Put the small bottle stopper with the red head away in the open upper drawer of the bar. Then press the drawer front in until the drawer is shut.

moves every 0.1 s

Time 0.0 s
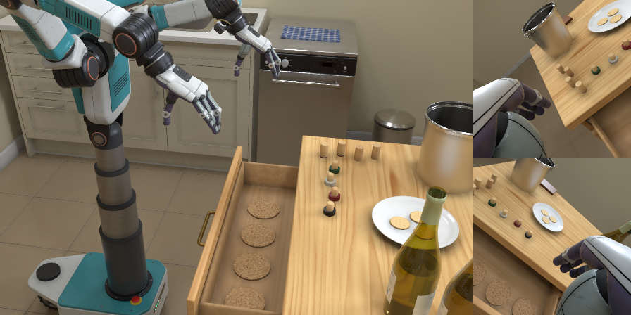C532 R478629494500600500599500483093t515490622i521603619m504605623r487605619l472601598e381561526 L517639588500600500401500517093t515510622i521397619m504395623r487394619l472398598e491610673

hold
R501500501
R507503502500498500500
R517509505499495500500e513507488
R528516509499492500500e521512481 L500499500
R536521512500490499500e528517477
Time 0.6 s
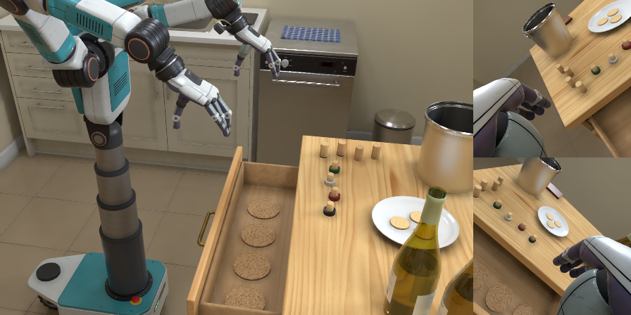C532 R485633496500600499600500491093t515490622i521603619m504605623r487605619l472601598e387564521 L517639588500600500401500517093t515510622i521397619m504395623r487394619l472398598e491610673

R540524513500488498500e531524473
R541526514501489497500e531530471
R540527512503490495500e528534471
R536527507503492494500e524537472
R530524502503495493500e518538475
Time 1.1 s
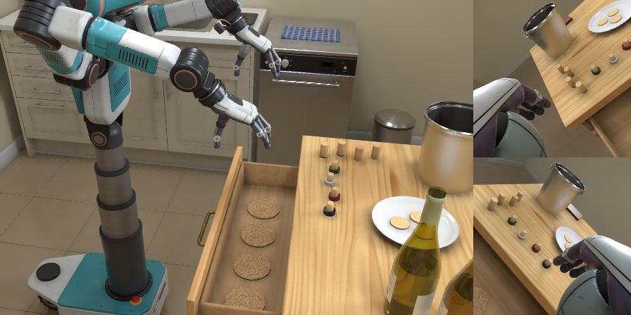C532 R507647502505600502599495510093t515490622i521603619m504605623r487605619l472602598e403580506 L517639588500600500401500517093t515510622i521397619m504395623r487394619l472398598e491610673

R523520499503497493500e511535479
R516516496503499494500e507530483
R511511495502500495500e503523488
R506507496501500497500e501515493
R502503498
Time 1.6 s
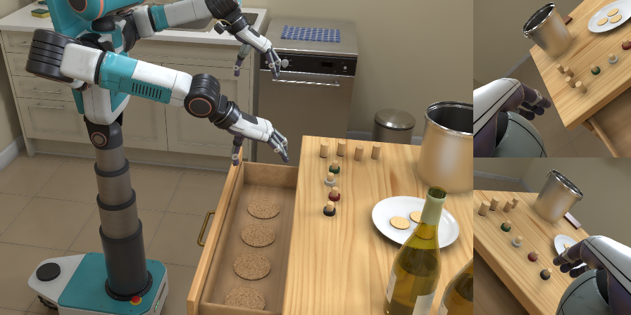C532 R516656500514599507598485512093t515490622i521603619m504605623r487605619l472602598e407594498 L517639588500600500401500517093t515510622i521397619m504395623r487394619l472398598e491610673

hold
hold
hold
R496500499499498494500t500501500i500499500m500499500r500499500l500499500e489504496
R492501498497496488500t500504500i500496501m500495500r500496500l500497502e479509492
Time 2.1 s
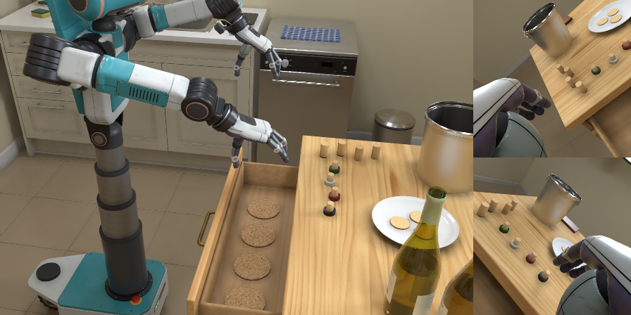C532 R516656500520598506597479514093t515491622i521603619m504604623r487605620l472601599e405595497 L517639588500600500401500517093t515510622i521397619m504395623r487394619l472398598e491610673

R489502498497494486500t500508500i500493502m500492500r500492500l500495503
R489502498496494485500t500510500i500491503m500490500r500490500l500493504
R490503498496494485500t500511500m500490500r500490500l501493503
R491503498496494485500t500511500i500494501m500489500r500490500l501493503
R492503498497495488500t500511500i500493501m500489500r500489500l500492503
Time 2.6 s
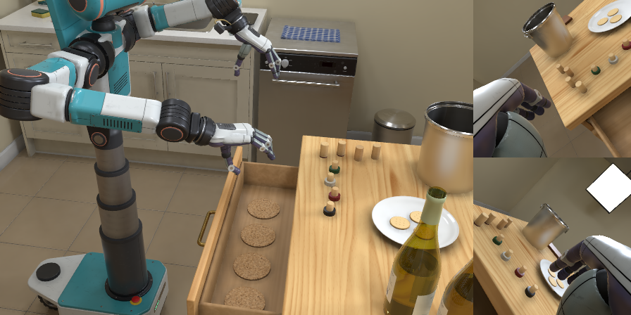C532 R511657498546589502585455527069t515506622i521591622m504589623r488589620l472591604e390612490 L517639588500600500401500517093t515510622i521397619m504395623r487394619l472398598e491610673

R494502499498496491500t500509500i500492501m500489500r500489500l500492503
R494502497498497493500t500507500i500491501m500495500r500490500l500492502
R495502499498497493500t500505500i500493500m500495500r500496500l500496501
R496502503498495492500t500505500m500496500r500497500l500497501
R495503502498495490500t500499500i500498500l500499500
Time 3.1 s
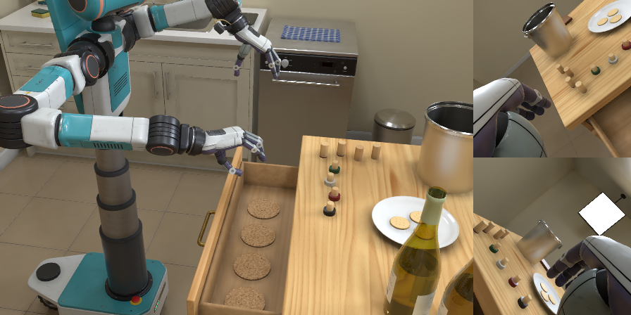C532 R509658499559580503574443535048t515517622i521580623m504578623r488578620l472581606e384627489 L517639587500600500401500517093t515510622i521397619m504395623r487394619l472398598e491610673

R495504498498496490500t500499500i500496500l500498500
R498506496497498492500t500501500l500498500
R502509499498499495500t500506499i500496500m500498500
R507509503499500500500t500500499i500499500m500499500
R512505505500501504500t500501500i500499500
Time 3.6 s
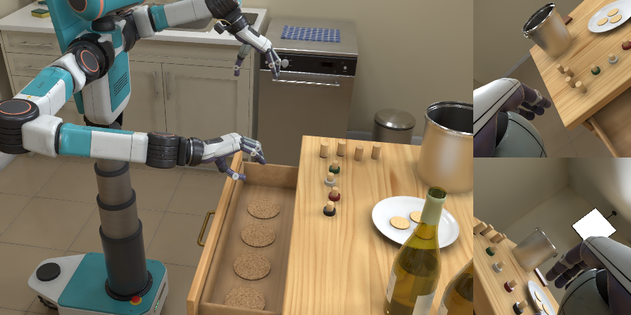C532 R511662498566575503569439539043t515518621i521576623m504576623r488578620l472579607e383630489 L517639588500600500401500517093t515510622i521397619m504395623r487394619l472398598e491610673

R513504504501502506500i500501500m500501500
R513503502501503506500
R516503503500503506500
R523505506501504508500
R529506508501505511500
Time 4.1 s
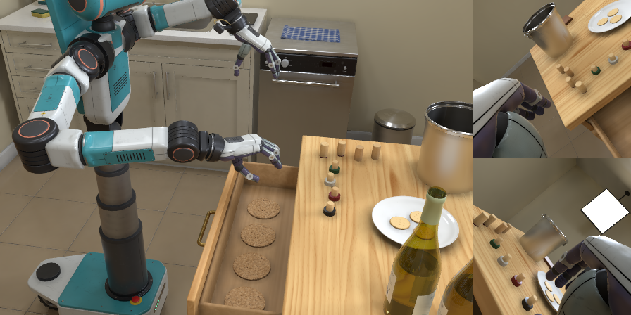C532 R521665501555584501579448534044t515518622i521577623m504577623r488578620l472579607e394642489 L517639588500600500401500517093t515510622i521397619m504395623r487394619l472398598e491610673

R534507509501506513500
R539508510501507514500
R542508511501507515500
R542508512501507516500
R542509512501507516500
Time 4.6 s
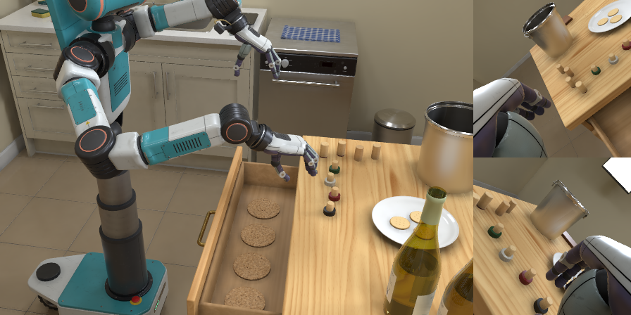C532 R542670506528596499594473522044t515518622i521577623m504577623r488578620l472579607e424651497 L517639588500600500401500517093t515510622i521397619m504395623r487394619l472398598e491610673

R542509511501507515500
R540509511501506515500
R538509510501506514500
R532507509501505511500
R522505506500504508500
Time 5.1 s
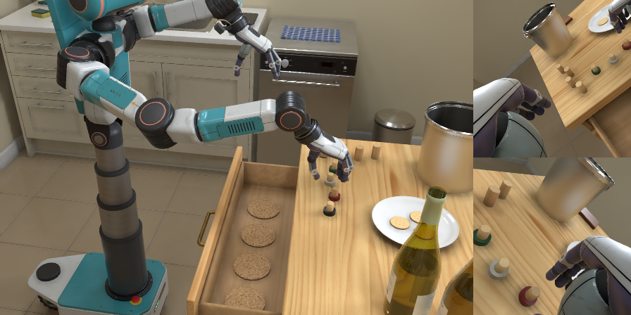C532 R562675512503600500599497511044t515518622i521577623m504577623r488578620l472579607e456643518 L517639588500600500401500517093t515510622i521397619m504395623r487394619l472398598e491610673

R512503503500502505500
R504501501
hold
hold
hold
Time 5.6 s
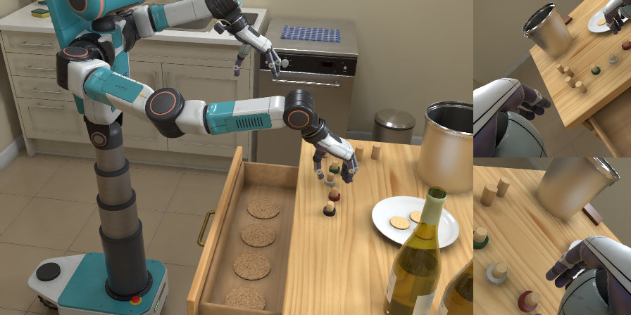C532 R563675512500600500600500510044t515518622i521577623m504577623r488578620l472579607e461639525 L517639588500600500401500517093t515510622i521397619m504395623r487394619l472398598e491610673

R503506500t500503500i500497500m500496500r500496500l500494501
R505513501t500505500i500495500m500495500r500494500
R506520502t500505500i500495500m500495500r500494500
R506524502t500501500i500499500m500499500
R503521500t501509497i500495499m500497499
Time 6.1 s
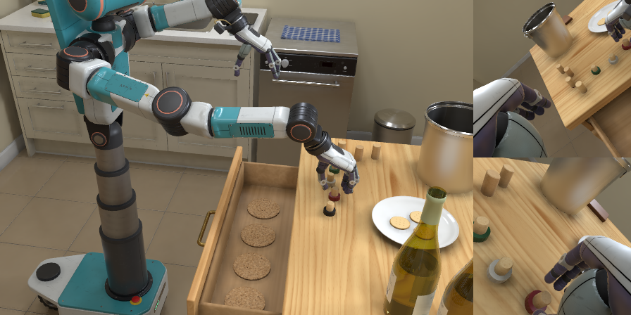C532 R566685513500600501600500510035t515523622i521572623m504572623r488571620l472573608e464641529 L517639588500600500401500517093t515510622i521397619m504395623r487394619l472398598e491610673

R501514500t500501500i500498500m500499500
R500507500t500504500i500498500m500499500
Rt500510497i500494499m500497499
Rt500499500i500501500m500499500
hold
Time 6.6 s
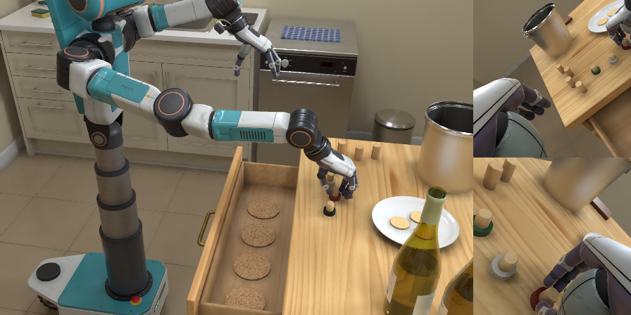C532 R566688513500600500600500510024t516530620i521568622m504569622r488571620l472573608e465642530 L517639588500600500401500517093t515510622i521397619m504395623r487394619l472398598e491610673

Rm500501501
Rm500501500
Rt500502501i500498500m500497500r500495500l501494500
Rt500504501i500496500m500495500r500494500l501492500
Rr500494500l500493500
Rt500505500i500496500m500495500r500494500l500495500
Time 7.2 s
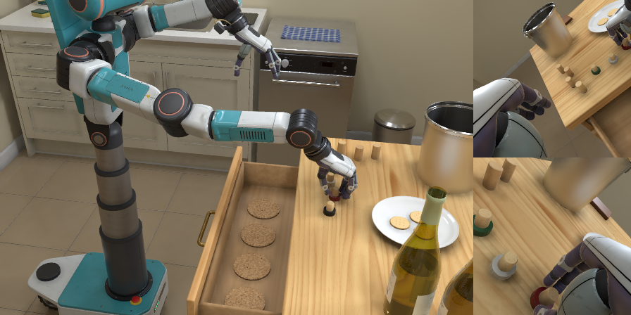C532 R566688513500600500600500510023t515529622i521567623m504566623r488565620l473566608e465642530 L517639588500600500401500517093t515510622i521397619m504395623r487394619l472398598e491610673

Rt500505500i500496500m500495500r500494500l500496500
Rt499505500i500496500m500495500r500494500l500496500
Rt499505500i500496500m500495500r500494500l500497500
Rt500500499i500496500m500499500r500494500l500496500
Rt500500499i500496499r500494500
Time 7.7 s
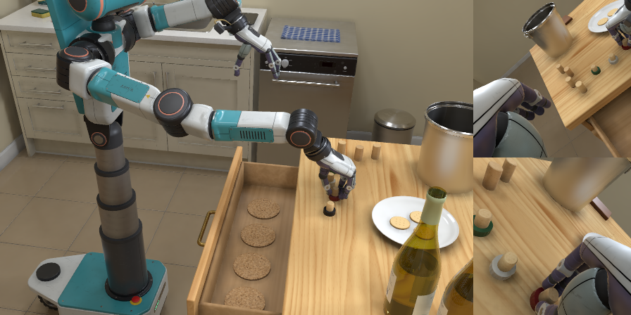C532 R566687513500600500600500510014t515533623i521562623m504561624r488556620l472560608e465642530 L517639588500600500401500517093t515510622i521397619m504395623r487394619l472398598e491610673

Rt500502499i500499500m500498499r500498500l500497500
Rt501510498i500498500m500496499r500501499l500498500
Rt502516495i500495499m500495498
R499496500i499494498
R499491500i499493498m500492497l500499500
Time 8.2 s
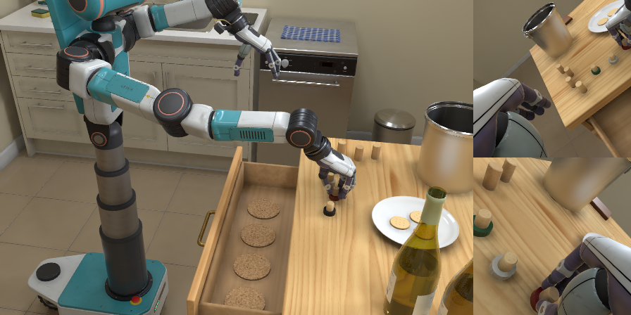C532 R566687513500600500600500510011t516535622i521561623m504562624r488555619l472557608e465642530 L517639588500600500401500517093t515510622i521397619m504395623r487394619l472398598e491610673

R498482500t501513495i499492498
R495473499
R487473497t501514495m501492497
R475481496500501500500i500492498
R467492495t501515495i500491498m501491497e467522465
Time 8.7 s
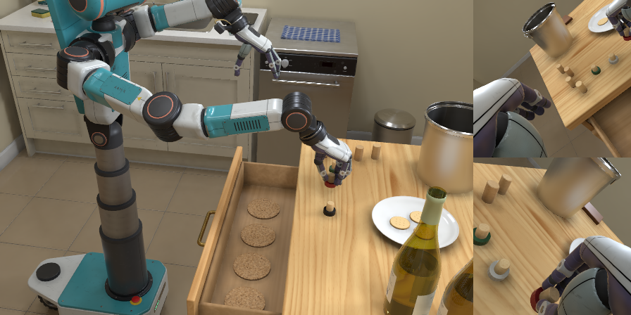C532 R561676512500600500600500509011t515535622i521561622m503561624r488555619l472556607e458642520 L517639588500600500401500517093t515510622i521397619m504395623r487394619l472398598e491610673

R466499496t501517493i500490497m501491496e473534479
R469500496t501518493e480539492
R468501495500501501500e482539498 L500500501
R459502493i499491498m501490496e478540498
R452504491501501500500e472541497
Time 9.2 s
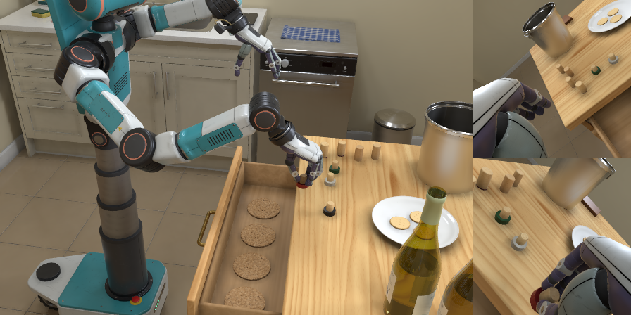C532 R542676509500600500600500508011t515535622i521560622m504562624r488555619l472556607e444662514 L517639588500600500401500517093t515510622i521397619m504395623r487394619l472398598e491610673

R452511490500502500500e469538497
R458521492e469533498
R471534495e471528500
R483545497e475525502
R492550499
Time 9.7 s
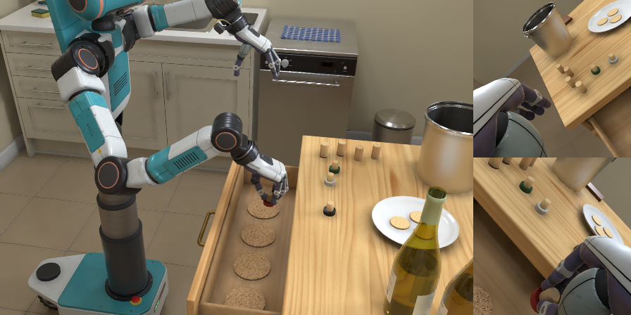C532 R523690506501600499600499506010t514535622i521560622m504562624r488555619l472556607e428680513 L517639588500600500401500517093t515510622i521397619m504395623r487394619l472398598e491610673

R497551500501500501500
R499551500
R500550500
R503545500
R505539500
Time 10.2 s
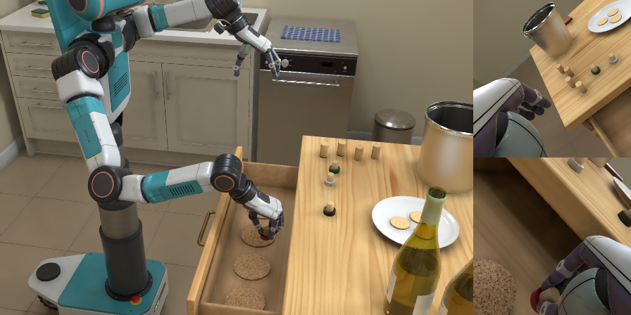C532 R523717506500600501600500506010t514535622i521560622m504562624r488555619l472556607e422689518 L517639588500600500401500517093t515510622i521397619m504395623r487394619l472398598e491610673

R505530499
R504522500t503517493m500489495
R502513500
R501507500
R500503500
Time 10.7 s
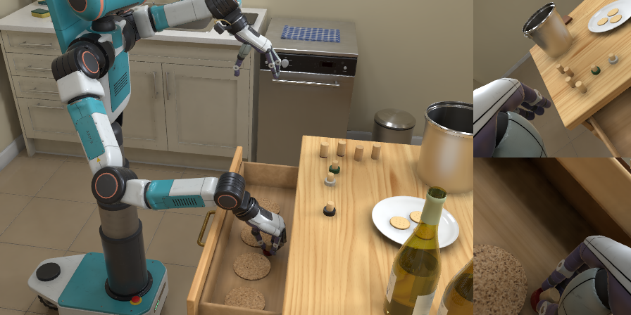C532 R525728505500600500600500506011t515535622i521559622m503561623r488555619l472556607e423691521 L517639588500600500401500517093t515510622i521397619m504395623r487394619l472398598e491610673

hold
hold
R500501500500499500500t502513496i500495499m501493497
R500501500500498500500t500504499i500499500m500498499
R499501500500498500500t499500500i500501500m500501500
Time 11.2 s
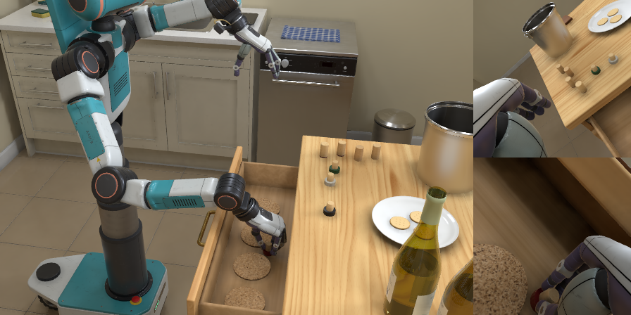C532 R525728505500600500600500508011t515534622i521559622m503560623r488555619l472556607e423691521 L517639588500600500401500517093t515510622i521397619m504395623r487394619l472398598e491610673

R499501500500498500500t500499500r500501500l500501500
R500500500500498500500i500501500m500502500r500502500l500502500
R500499500500498500500t500499500i500501500m500502500r500502500
R499494500t500497499i500503500m500504500r500504500l500504500
R499486500500499500500t500493499i500506500m500506500r500509500l499509500
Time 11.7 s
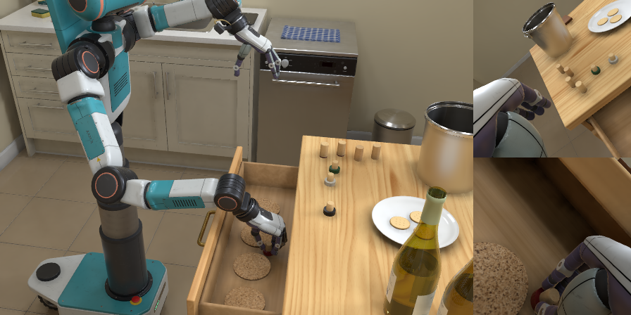C532 R525728505500600500599500511016t515532622i521562623m503564623r488557619l472559607e423691520 L517639588500600500401500517093t515510622i521397619m504395623r487394619l472398598e491610673

R497472500500499499500t500491500i500509501m501508500r500512500l500512500
R494461499500500497500t500494500i500507500m501505500r500510500l501511500
R489454497501500493500r500506500l501507500
R484451494502499489500l501502500
R476452492503498488500l500501500
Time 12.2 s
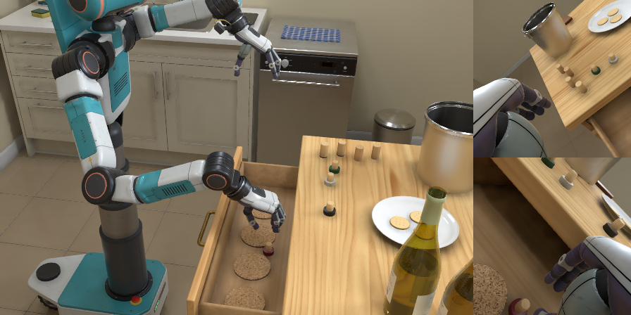C532 R521707504511599501599489512032t515524622i521571623m504571623r488570619l473572608e417688515 L517639588500600500401500517093t515510622i521397619m504395623r487394619l472398598e491610673

R469458490503499488500
R460471487502499487500
R452484485502499487500
R447494483502498487500e447516511
R446500483502498487500
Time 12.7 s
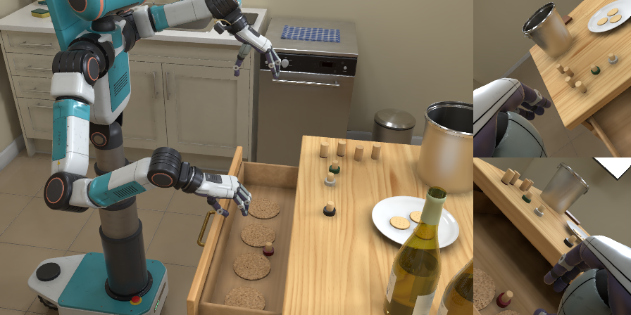C532 R499692497535593505592464514032t515524622i521571623m504571623r488571619l472573608e392693514 L517639587500600500401500517093t515510622i521397619m504395623r487394619l472398598e491610673

R446502483503499488500
R447504483503499488500
R453511484502499489500
R461520487501499491500
R474534491501499493500
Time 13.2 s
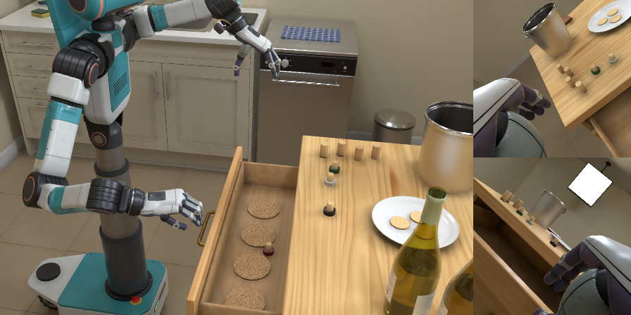C532 R473696489555583509582444514032t515524622i521571623m504571623r488571619l472573608e372701528 L517639588500600500401500517093t515510622i521397619m504395623r487394619l472398598e491610673

R486546495502499494500e499516527
R494551498502499495500e506515525
R499549500501499496500e509512520
R506538500501500497500
R512525498500500498500
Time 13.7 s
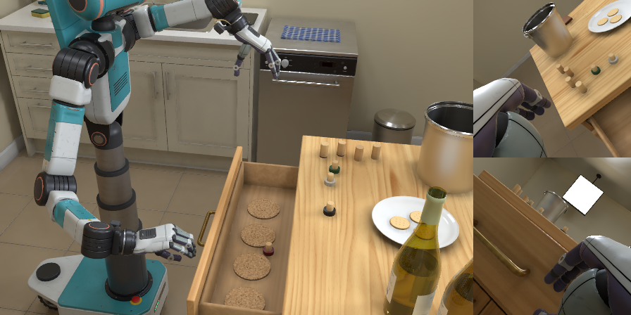C532 R471721488563577512576436514032t515524622i521571623m504571623r488571619l472573608e375708539 L517639588500600500401500517093t515510622i521397619m504395623r487394619l472398598e491610673

R518512497
R522504497500500500500
R529499496
R537499494r500502501l500501500
R545499492r500504501l499503500
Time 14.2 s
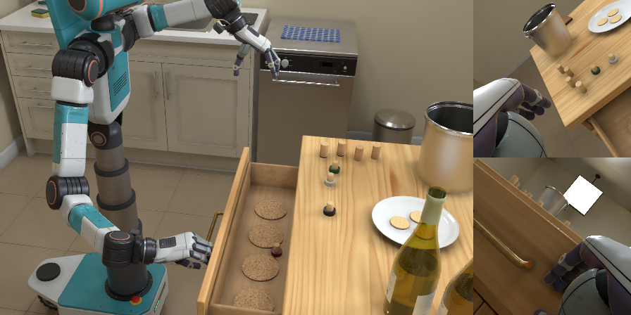C532 R484724485563576512575435514032t515524622i521571623m504571623r488568619l474570608e386708535 L516639588500600500401500517093t515510622i521397619m504395623r487394619l472398598e491610673

R550499492r499504501e542493486
R551499492r499505501e546491488
R551499492l498503500
R548499492r499505501l498504500
R545499493
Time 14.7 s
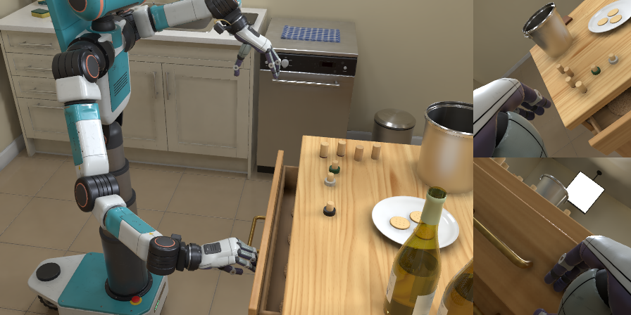C532 R512724481563577512575436514032t515524622i521571623m504571623r487570619l473572608e410701527 L517639588500600500401500517093t515510622i521397619m504395623r487394619l472398598e491610673

R538498494r500505501
R531498495
R523499497l499502500
R517499498
R511500499l499502500
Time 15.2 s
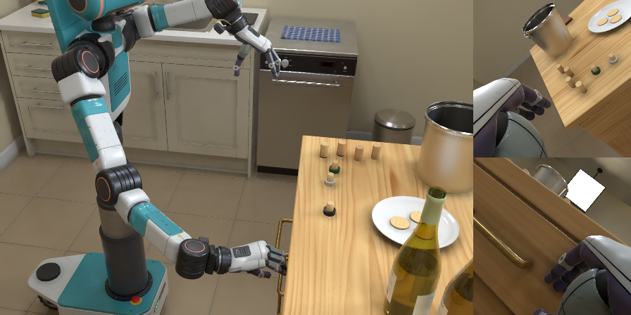C532 R527724478563577512575436514032t515524622i521571623m504571623r488572620l472574608e425692523 L517639588500600500401500517093t515510622i521397619m504395623r487394619l472398598e491610673

R507500499t500501500
R504499500
R503499500
R502499500r499502500
R502499500
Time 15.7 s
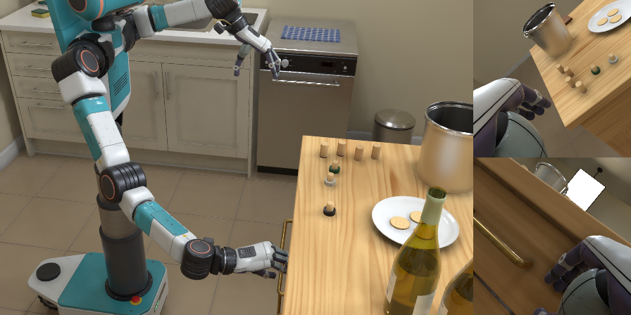C532 R530724478563577512575436514031t515525622i521571623m504571623r488572620l472574608e427690523 L517639588500600500401500517093t515510622i521397619m504395623r487394619l472398598e491610673

R503499500
R503500500
R504500500
R504500500r500503501
R504501500l499503499
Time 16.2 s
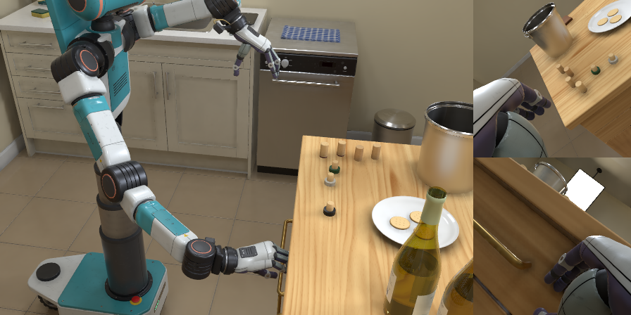C532 R531723477564576511575435513031t515525622i521571623m504571623r488569619l473572608e428690523 L517639588500600500401500517093t515510622i521397619m504395623r487394619l472398598e491610673

hold
Rr499506501l498504499
Rr499507501l498502500
R501501501t500498500i500501500m500502500r499510501l497507500
R497501501t500494500i500505500m500505500r499514501l498508500
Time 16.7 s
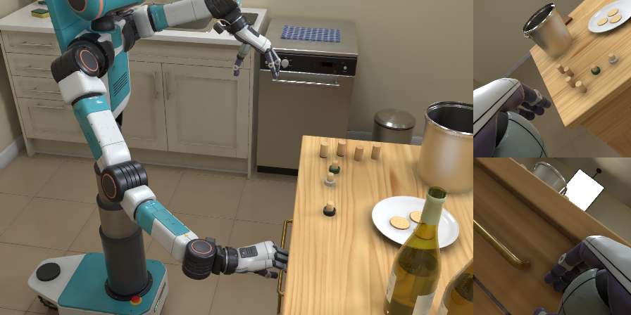C532 R531723477564576511575435513032t515524622i521571623m504571623r488569619l473572607e428690523 L517639588500600500401500517093t515510622i521397619m504395623r487394619l472398598e491610673

R490499502t500491500i500508500m500508500r499517501l498511499
R478495505t500490500i500510500m500510500r499519500l498513498e479517506
R467494507t500490500i500509500m500510500r499521499l500511497
R462494507i500506500r500505499l501505499
R463494505r501496500l501500500
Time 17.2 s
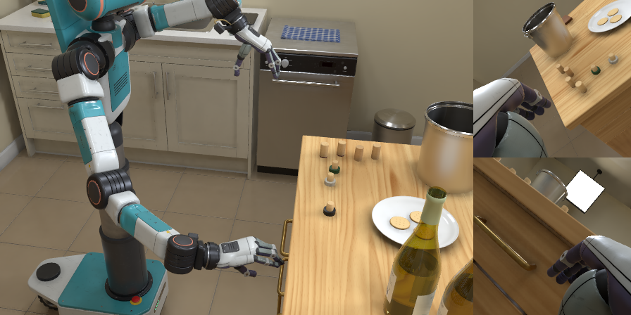C532 R518721480563577511575436514058t515511622i521584623m504584623r487594619l472588605e415699526 L517639588500600500401500517093t515510622i521397619m504395623r487394619l472398598e491610673

R472495504t500499500r501492500
R483496503
R493498502r500498500
R498500501
hold
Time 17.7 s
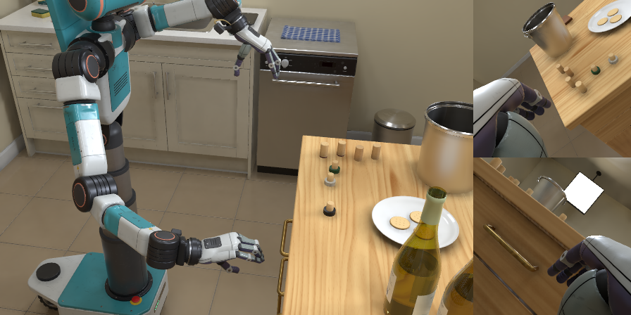C532 R509720481563577512575436514060t515510622i521585623m504585623r487586619l473587605e406702527 L517639588500600500401500517093t515510622i521397619m504395623r487394619l472398598e491610673

hold
hold
hold
hold
hold
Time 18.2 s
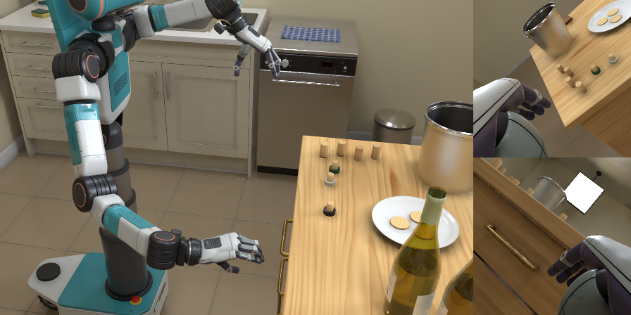C532 R509720481563577512575436514060t515510622i521585623m504585623r487586619l473587605e406702527 L517639588500600500401500517093t515510622i521397619m504395623r487394619l472398598e491610673

hold
hold
